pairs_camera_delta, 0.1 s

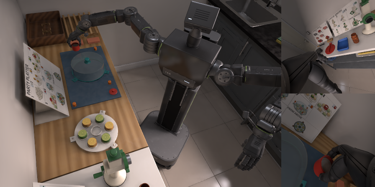R -461 -341 1420, -8 62 78, -98 10 -18, 46, tips 12 10 105, 20 68 105, 5 69 105, -8 35 47, -18 35 43. L 399 247 804, -8 62 78, 52 -64 56, 81, tips 13 10 103, 18 -89 104, 3 -90 105, -11 -90 102, -24 -88 86. Base. Camera 1062, 8 -62 -78

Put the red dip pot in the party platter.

R: position x=+10 y=+48 z=-50 rotation rx=+0.2 ry=-6.5 rz=-8.7 grip=-15 thumb thumb_x=+1 thumb_y=+14 thumb_z=-2 index index_x=-1 index_y=-6 index_z=-1 middle middle_x=+0 middle_y=-9 middle_z=-2 ring ring_x=+0 ring_y=+0 ring_z=+0 little little_x=+0 little_y=-1 little_z=+1 | L: position x=+0 y=+0 z=+0 | base forward=+0 left=+0 turn_left=+0.0
